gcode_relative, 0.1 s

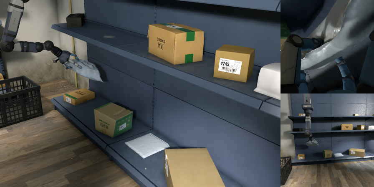R 314 -3 558, 74 0 -68, 68 1 74, 34, tips 0 -21 143, 109 1 134, 0 29 146, -104 1 138. Base. Camera -559 -2058 1217, 54 75 -38, 81 -58 1

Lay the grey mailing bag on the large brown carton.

G91 G1 X-0.7 Y2.0 Z22.1 A0.0 B-1.3 C0.0 S19.5
